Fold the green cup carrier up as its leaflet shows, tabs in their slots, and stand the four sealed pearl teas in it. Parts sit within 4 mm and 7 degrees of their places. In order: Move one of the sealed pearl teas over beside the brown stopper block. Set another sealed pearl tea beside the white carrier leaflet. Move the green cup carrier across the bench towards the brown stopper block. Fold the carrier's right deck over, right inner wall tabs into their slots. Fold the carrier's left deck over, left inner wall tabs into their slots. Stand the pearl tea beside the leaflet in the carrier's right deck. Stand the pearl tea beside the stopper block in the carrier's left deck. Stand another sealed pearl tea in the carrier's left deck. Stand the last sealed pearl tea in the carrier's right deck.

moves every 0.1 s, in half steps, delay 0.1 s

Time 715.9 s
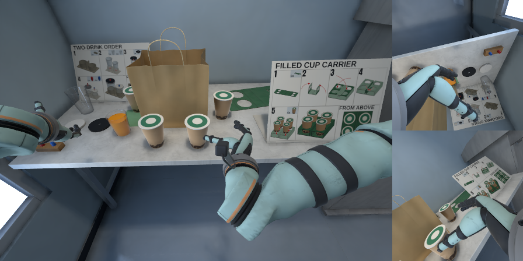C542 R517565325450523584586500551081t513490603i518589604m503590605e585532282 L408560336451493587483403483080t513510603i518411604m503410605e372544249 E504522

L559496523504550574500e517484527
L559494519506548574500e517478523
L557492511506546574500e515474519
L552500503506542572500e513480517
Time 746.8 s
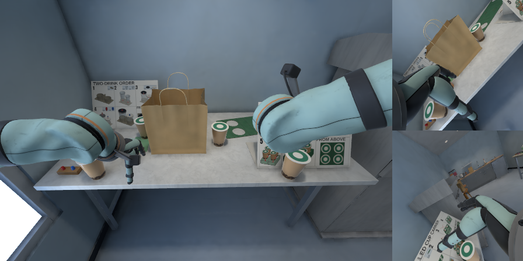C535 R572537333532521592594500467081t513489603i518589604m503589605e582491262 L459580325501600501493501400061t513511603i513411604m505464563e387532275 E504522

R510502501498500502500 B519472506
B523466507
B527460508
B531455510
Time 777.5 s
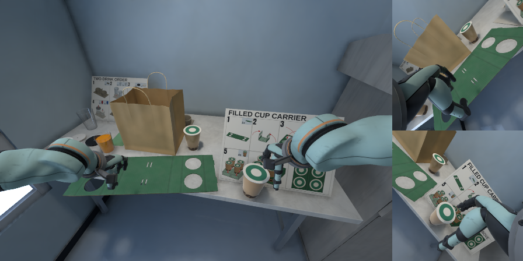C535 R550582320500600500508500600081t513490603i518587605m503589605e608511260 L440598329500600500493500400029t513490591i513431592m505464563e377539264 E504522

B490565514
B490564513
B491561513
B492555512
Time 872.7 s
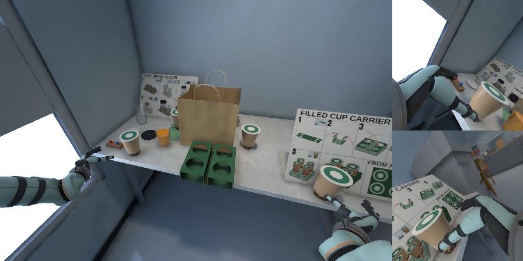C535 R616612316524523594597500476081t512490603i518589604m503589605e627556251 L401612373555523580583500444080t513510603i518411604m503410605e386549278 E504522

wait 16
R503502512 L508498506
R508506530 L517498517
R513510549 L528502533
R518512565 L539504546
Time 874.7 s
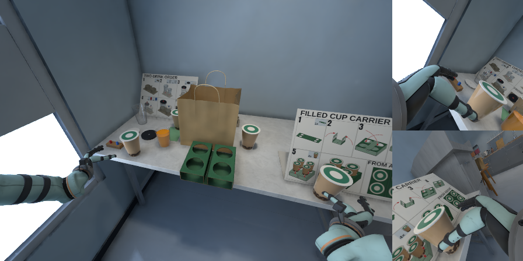C535 R617613321524522594597499476081t512490603i518589604m503589605e626557253 L404612376555523580582501443080t513510603i518411604m503410605e387550280 E504522

R518508567500500502500e478502541 L543504554
R517504557 L545504556
R512498539 L543504554
R507496522 L541502548
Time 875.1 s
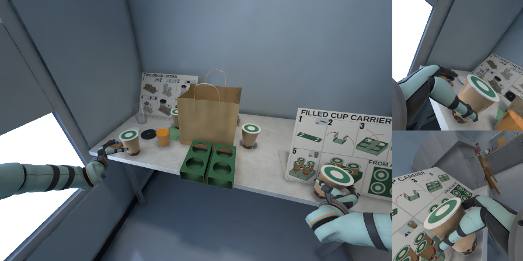C535 R620615334524522595597500475081t512490603i518589604m503589605e622557260 L412614388555523580582500443080t513510603i518411604m503410605e396554287 E504522

R502496508 L534500540
L528500535
Ri500499500 L519500523
L511498511
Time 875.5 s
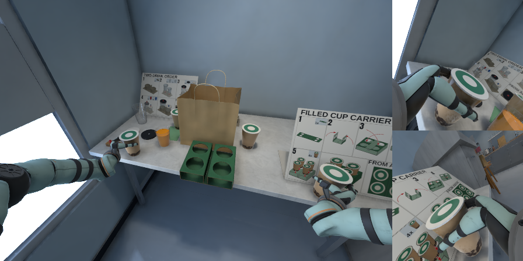C535 R620615336524523594597500476081t512489603i518590604m503589605e621557261 L419615398555523580582500443080t513510603i518411604m503410605e406560293 E504522

Rt501501500
hold
L500496498
hold
Ri499499500
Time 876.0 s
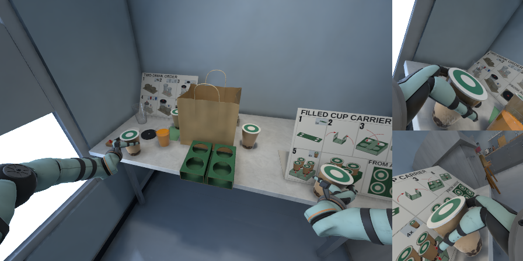C535 R620615336524523595597500476081t513489602i518589604m503589605e621557261 L420615399555523580583500444080t513510603i518411604m503410605e408561294 E504522

Rt501500499
Rt500499499
Rt500498499 L500496496
Rt500498499
Ri501498501 Li500501500
Ri501500501
hold
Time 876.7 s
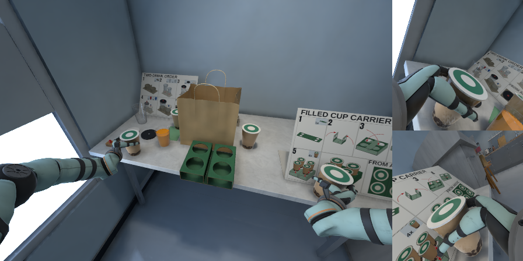C535 R620615336524523595597500476081t512485600i517588604m503589605e621557261 L420615399555523580583500444080t513510603i518411604m503410605e408561294 E504522

Ri500501500
Ri500499500 Li500499500
hold
hold
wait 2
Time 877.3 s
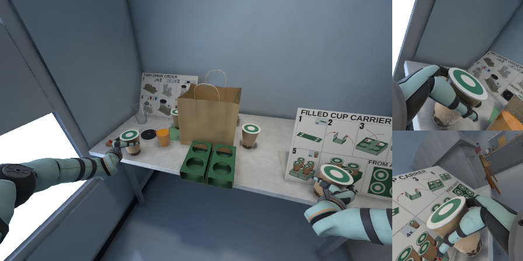C535 R620615336524523594597500476081t512484599i518589604m503589605e621557261 L420615399555523580583500444080t513510603i518410604m503410605e408561294 E504522

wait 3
Ri500499500 Li500501500
Ri500497501
Ri500496501
Ri500498501
Rt501505504i500496502m500496500 Lt500497501i500508501m500504500
Rt501507504i500497501m500495500 Lt500496501i500509501m500505500
Ri500497501m500495500 Lt500496501i500504501m500505500
Ri500499500m500495500 Lt500501500i500500501m500506500
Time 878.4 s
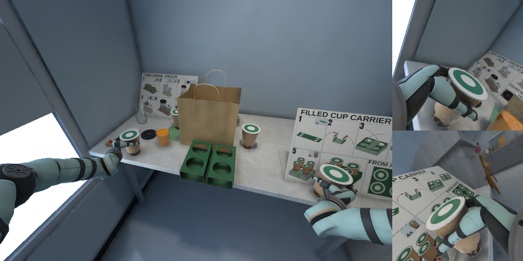C535 R620615336524522594597500475081t512487602i518588605m503586605e621557261 L420615399555523580583500444080t513509604i518416605m503413605e408561294 E504522

Rm500495500
Rt500504502i500502500m500495500 Lm500505500
Rm500495500 Lm500505500
Rt500505502i500499500m500499500 Lt500486503i500507501m500503500
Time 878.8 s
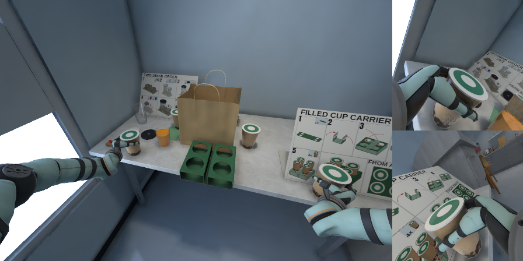C535 R620615336524523594597500476081t513487602i518587605m503581605e621557261 L420615399555523580583500444080t513510603i518414605m503419605e408561294 E504522

Rt500519504i499489503m500494500 Lt501470503i500517502m500507500
Rt501534503i499479503m500488499 Lt501456500i499527502m500513500
Rt502543500i499473502m500484498 Lt502456498i499527501m500515499
Rm500484499 Lt502458498i499528501m500516499
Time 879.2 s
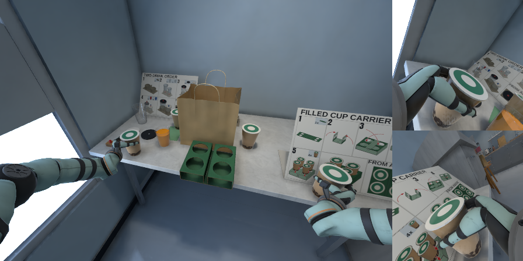C535 R620615336524523595597500476075t512495605i517584606m503580605e621557261 L420615399555523580583500444073t513504605i518417605m503419605e408561294 E504522

Rt501538499m500483498
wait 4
R502494498 L500492498
R500488500 L502486496
R494476500 L510472493
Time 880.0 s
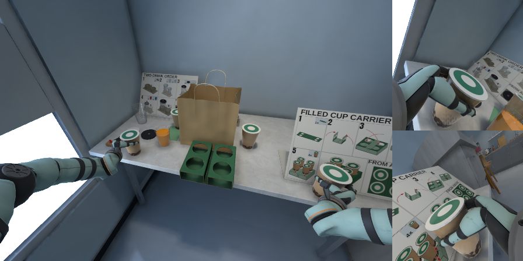C535 R620615336524523594597500476072t512496605i517581606m503579605e621557261 L420615399555523580583500444072t512504605i517418606m503420605e408561294 E504522

R480466499500498500500 L521460489e502468502
R456458502500494498500 L549456475500504498500e506460504
R428458510502492498500 L574456466500508498500
R407464515502490500500 L592462461500510500500
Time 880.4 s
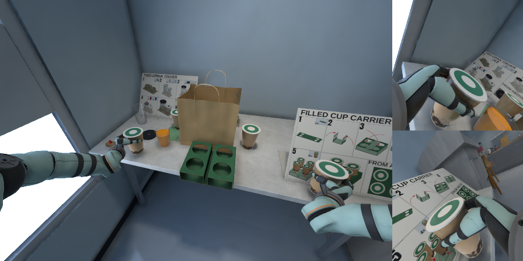C535 R613609337521523595598500478072t510496605i517581606m502579605e621555261 L428608396556523579582500442072t510504605i517418606m502420605e406554293 E504522

R395472522500486500500 L604468458500510500500
R393474530500486500500 L610470458502510500500
R396474538500486500500t505537500m501483499e453510555 L612468458502510500500t506459498
R405472551502486500500e447502557 L610468456500510500500
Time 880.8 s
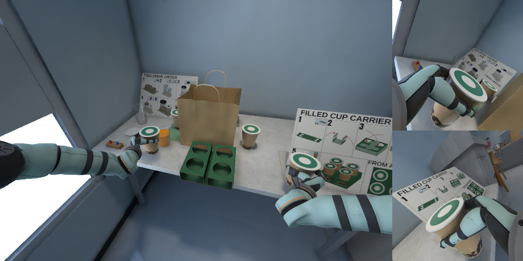C535 R590603342512523597599500487072t510496605i517581606m502579605e614557268 L451602388561523576578500437072t510504605i517418606m502420605e409547295 E504522

R409472561502486500500e441498557 L610470456500512500500
R411472567500486500500 L612474462500512500500e555490517
R414474569500484500500 L615478470500512500500e565496518
R414476569500480502500 L613486482502512500500e571508516
